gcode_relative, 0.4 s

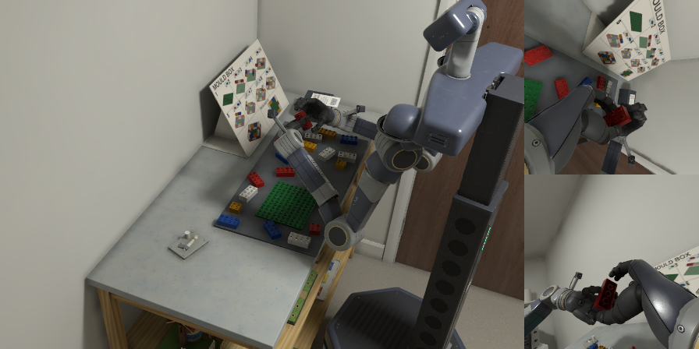R 478 -17 224, -3 100 3, 71 0 71, 74, tips 15 3 125, 24 91 126, 7 92 126, -10 41 66, -21 40 59. L 482 11 224, -4 -100 4, -70 6 71, 26, tips 15 -26 124, 24 -66 125, 7 -67 125, -10 -43 56, -22 -42 51. Base. Camera -300 1441 1269, 43 -66 -62, -83 -56 3

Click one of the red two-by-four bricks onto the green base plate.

T1 G91 G1 X-1.1 Y-32.4 Z0.7 A0.0 B0.0 C0.0 S69.2
T1 M100 (thumb) -0.2 3.0 0.0
T1 M100 (index) 0.0 -3.0 0.0
T1 M100 (middle) 0.0 -3.8 0.0
T1 M100 (little) 0.5 -1.1 1.5
T2 G91 G1 X1.0 Y22.3 Z-1.0 A0.0 B0.0 C0.0 S11.1
